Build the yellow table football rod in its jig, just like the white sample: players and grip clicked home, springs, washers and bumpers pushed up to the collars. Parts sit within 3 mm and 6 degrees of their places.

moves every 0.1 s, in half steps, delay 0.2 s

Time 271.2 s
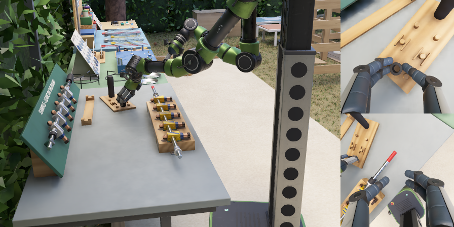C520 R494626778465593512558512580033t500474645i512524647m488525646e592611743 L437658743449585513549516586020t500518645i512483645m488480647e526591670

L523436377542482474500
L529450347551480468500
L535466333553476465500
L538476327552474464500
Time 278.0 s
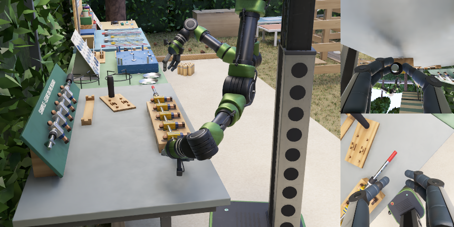C520 R494626777465593512558512580033t500474645i512524647m488525646e591611743 L503654581500561580400493505019t500519645i512484645m488481647e559606611

L491494572
L492496574492502500500
L494498564497500500500
L495498551
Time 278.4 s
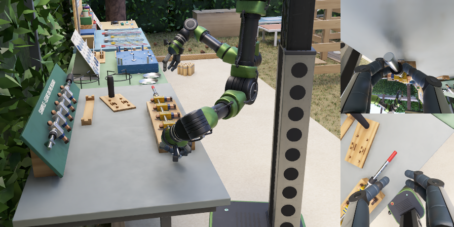C520 R494626777465593512558512580033t500474645i512524647m488525646e591611743 L501654590505574567401497510018t500519645i512484645m488482646e564610623

L496498535
L497498525
L500498520
L499498516
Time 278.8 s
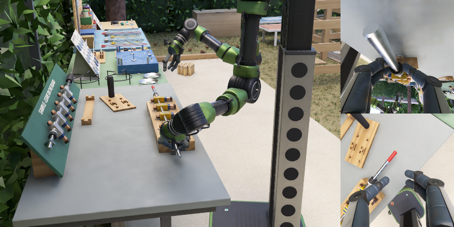C520 R494626777465593512558512580033t500474645i512524647m488525646e591611743 L500654599505575566401498510018t500519645i512484645m488482646e567611629

L500498511
hold
hold
hold
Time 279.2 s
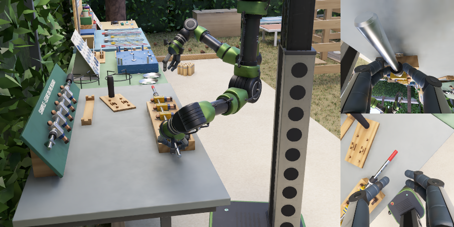C520 R494626777465593512558512580033t500474645i512524647m488525646e591611743 L500654601505575566401498510018t500518645i512484645m488482646e568611630

Lt500498500m500504499
Lt500501500m500501500
Lt500502500i500498500m500499500
L503500503t500503500i500497500m500497500
Lt500504500i500495500m500496500
Lm500496500
